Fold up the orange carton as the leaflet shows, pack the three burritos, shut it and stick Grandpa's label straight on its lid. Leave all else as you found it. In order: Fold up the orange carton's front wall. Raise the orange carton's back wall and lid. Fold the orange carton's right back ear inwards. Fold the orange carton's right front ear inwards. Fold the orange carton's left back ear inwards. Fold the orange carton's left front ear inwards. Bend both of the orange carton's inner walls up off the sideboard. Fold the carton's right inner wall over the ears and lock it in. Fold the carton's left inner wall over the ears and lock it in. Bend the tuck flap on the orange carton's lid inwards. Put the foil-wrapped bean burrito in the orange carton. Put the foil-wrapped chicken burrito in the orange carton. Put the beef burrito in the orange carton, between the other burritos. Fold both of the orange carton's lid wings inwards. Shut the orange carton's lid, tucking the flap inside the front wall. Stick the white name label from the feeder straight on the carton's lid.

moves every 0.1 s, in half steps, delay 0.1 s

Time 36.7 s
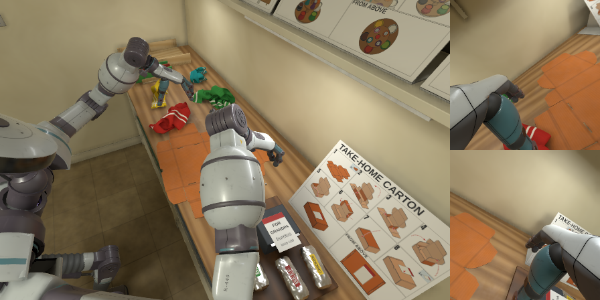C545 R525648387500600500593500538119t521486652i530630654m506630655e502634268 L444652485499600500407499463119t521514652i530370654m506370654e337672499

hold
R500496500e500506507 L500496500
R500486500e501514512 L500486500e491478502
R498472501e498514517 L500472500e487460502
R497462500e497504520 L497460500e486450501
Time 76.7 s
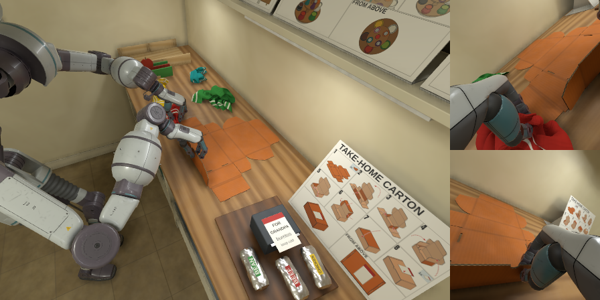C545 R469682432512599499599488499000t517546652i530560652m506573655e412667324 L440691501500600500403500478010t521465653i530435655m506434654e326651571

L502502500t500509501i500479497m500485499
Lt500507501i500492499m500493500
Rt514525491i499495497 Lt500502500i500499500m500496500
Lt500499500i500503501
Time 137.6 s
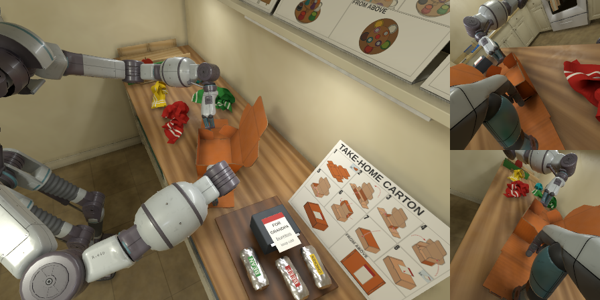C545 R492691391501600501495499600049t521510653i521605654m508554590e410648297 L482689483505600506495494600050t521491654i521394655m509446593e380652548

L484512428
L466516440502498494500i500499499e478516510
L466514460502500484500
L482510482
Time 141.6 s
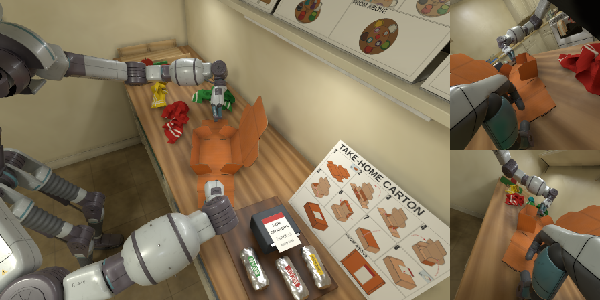C545 R491694377499598521495479598012t524535633i526582636m508554593e399653288 L489695505501598479495521598013t524465633i526418635m509446593e382653545

Rt500499500
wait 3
Rt501499501
L496498500
L494496500
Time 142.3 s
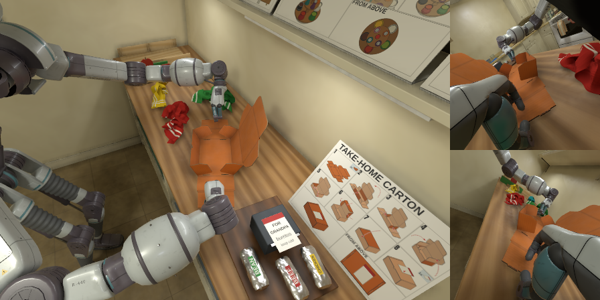C545 R491694377499598520495480598012t524535633i526582636m508554593e399652288 L489695506501598479495521598013t524465633i526418635m509446593e382653545

L494498500
Rt500498500
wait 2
R500504500 L498500500
R496504500 L494504500
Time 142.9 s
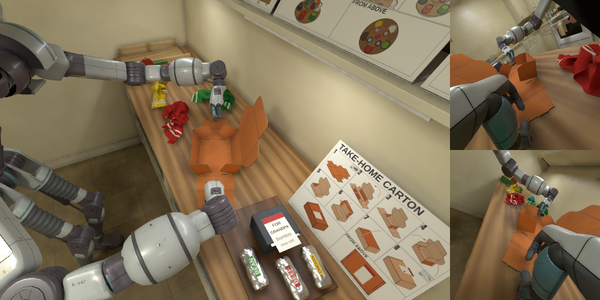C545 R491694377499598520495480598012t524535633i526582636m508554593e399652288 L488695506501598479495521598013t524465633i526418635m509446593e381654546

R496506498t500498501 L492506500
R496506498 L494508500
L498506500
L500508500
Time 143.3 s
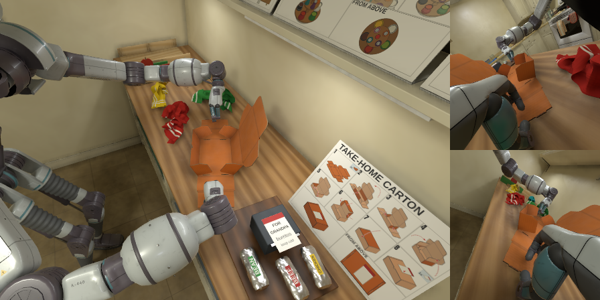C545 R490694377499598520495480598013t524535633i526582636m508554593e399653287 L487696506501598479495521598013t524465633i526418635m509446593e379654546

R502504500 L502508500
L502508500
R502506500 L500508500
L500508500
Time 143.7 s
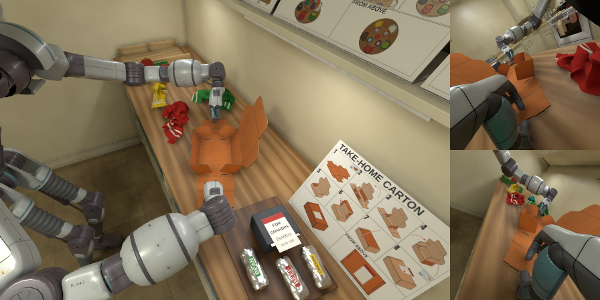C545 R490694377500598520495480598013t525535633i526582636m508554593e399653287 L487697506501598479495521598013t524465633i526418635m509446593e379655546

Rt498498500
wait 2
R502504504 L502506492
R502504510 L502506488t500502501
R502504514 L502506484
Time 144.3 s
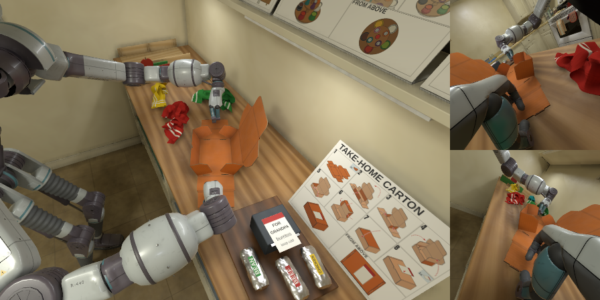C545 R490695378500598520495480598013t525534633i526582636m508554593e399653287 L487697506501598480495520598012t524465633i526418635m509446593e379655546

R502502514 L502506484
Rt500501500
Lt500501501
R500500500t501502500
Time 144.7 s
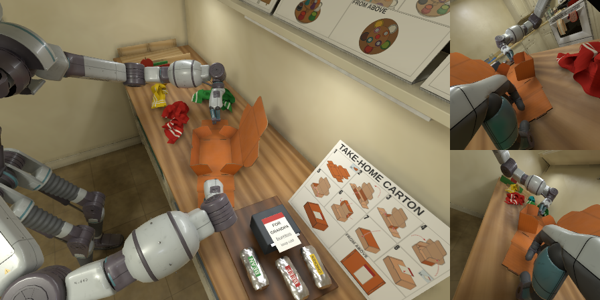C545 R490695380499598521495479598014t523533633i526582636m508554593e399654289 L487697503501598480495520598013t524466633i526418635m509446593e379655545

hold
L500508496
Lt501500502
R500498500
R496498498
R496498498
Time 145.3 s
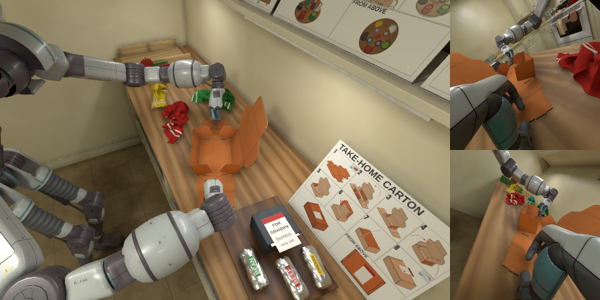C545 R490695380499598521495479598013t524535633i526582636m508554593e399654289 L487697503501598480495520598013t524466633i526418635m509446593e379655545

hold
hold
hold
R502500506 L500508490
R500500512 L500508486t501500501
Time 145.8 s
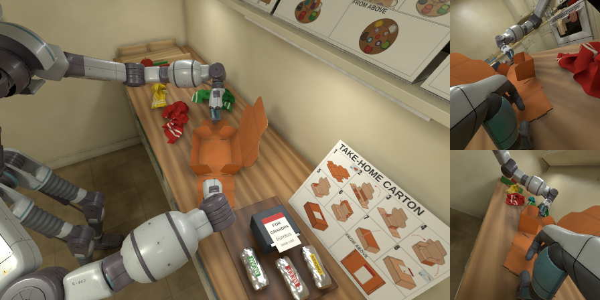C545 R489695380499598521495479598013t524535633i526582636m508554593e399654288 L487697503501598480495520598013t524466634i526418635m509446593e380655545

hold
L500508492
R502502500 Lt500499500
hold
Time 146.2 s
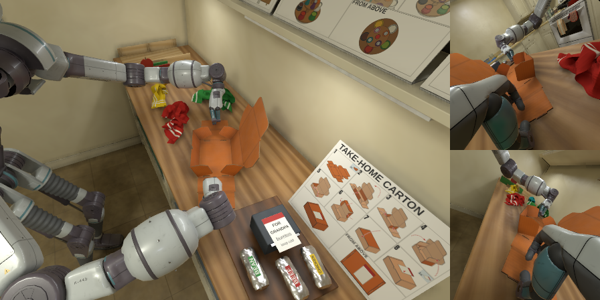C545 R489694382499598521495479598013t524535633i526582636m508554593e399654289 L487697502501598480495520598013t524466634i526418635m509446593e380655545

hold
hold
R500500506 L500508492
R500500510 L500508486
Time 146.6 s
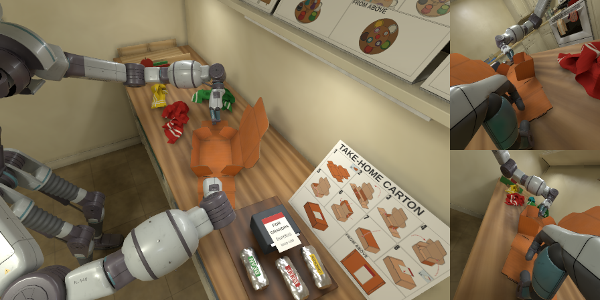C545 R489695382499598521495479598013t524535633i526582636m508554593e399654289 L487697502501598480495520598013t524465633i526418635m509446593e380656545

hold
R502502502 Lt500500501
L500508496
hold
R500500502
R500500506 L500508490
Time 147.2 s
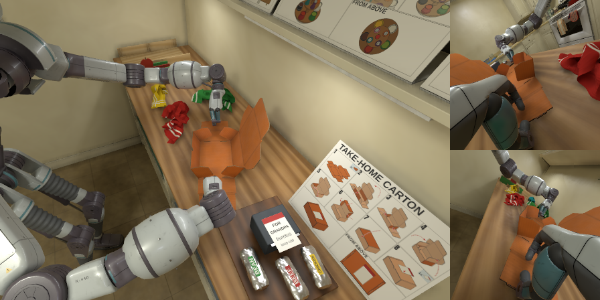C545 R489695383499598521495479598013t524535633i526582636m508554593e400654289 L487697500501598480495520598013t524465633i526418635m509446593e380656545

R502500510 L500508486
R502502508 L500508488
hold
hold
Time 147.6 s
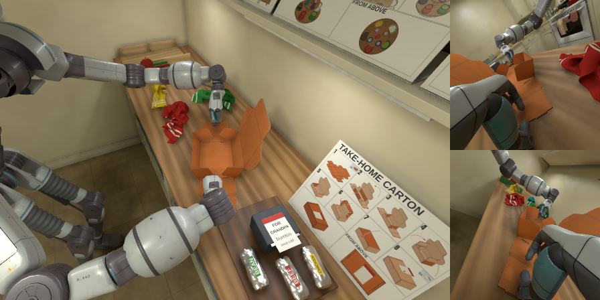C545 R489694384499598521495479598013t524535633i526582636m508554593e400655290 L487697499501598480495520598013t524465633i526418635m509446593e380656544

hold
R496496476
R492494450500498502500
R488500434
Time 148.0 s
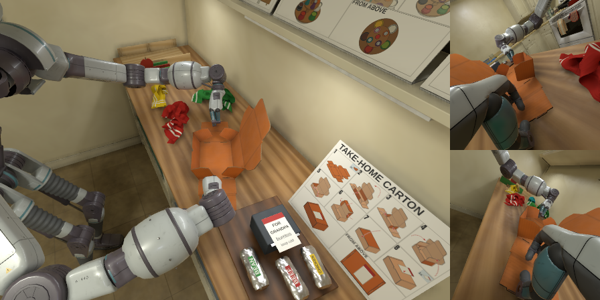C545 R488694381499598521495479598013t524535633i526582636m508554593e399654289 L487697499501598480495520598013t524465633i526418635m509446593e380656544

R488510442500498502500e478490470
R494510464
R500502488 Lt500499501
hold
